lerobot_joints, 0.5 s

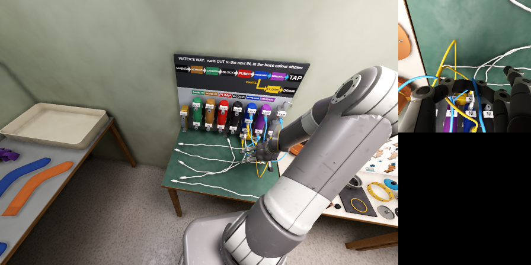R joints 57 33 21 128 -16 8 -105, 470 -264 927, 30 -3 -95, 22 97 4, 0, tips 0 -9 158, 30 94 176, 0 7 161, -30 94 176. Torso joints 844. Base. Head -8 48. Camera 18 145 1712, 66 -9 -74, -14 -99 0
{"j1.pos": 57.3, "j2.pos": 32.9, "j3.pos": 21.5, "j4.pos": 127.6, "j5.pos": -16.4, "j6.pos": 7.7, "j7.pos": -105.1, "grip.pos": 0, "thumb_x.pos": 0.0, "thumb_y.pos": -9.0, "thumb_z.pos": 158.1, "index_x.pos": 30.3, "index_y.pos": 94.2, "index_z.pos": 176.3, "middle_x.pos": 0.0, "middle_y.pos": 6.7, "middle_z.pos": 161.4, "ring_x.pos": -30.3, "ring_y.pos": 94.1, "ring_z.pos": 176.4, "t1.pos": 844.1, "forward.pos": 0.0, "left.pos": 0.0, "turn_left.pos": 0.0, "pan.pos": -8.1, "tilt.pos": 48.0}

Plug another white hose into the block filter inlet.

{"j1.pos": 73.0, "j2.pos": 39.3, "j3.pos": 32.6, "j4.pos": 122.0, "j5.pos": -19.8, "j6.pos": 15.7, "j7.pos": -115.9, "grip.pos": 0, "thumb_x.pos": 0.0, "thumb_y.pos": 11.3, "thumb_z.pos": 143.1, "index_x.pos": 30.3, "index_y.pos": 94.3, "index_z.pos": 176.2, "middle_x.pos": 0.0, "middle_y.pos": -26.7, "middle_z.pos": 134.0, "ring_x.pos": -30.3, "ring_y.pos": 94.3, "ring_z.pos": 176.7, "t1.pos": 844.1, "forward.pos": 0.0, "left.pos": 0.0, "turn_left.pos": 0.0, "pan.pos": -8.1, "tilt.pos": 48.0}
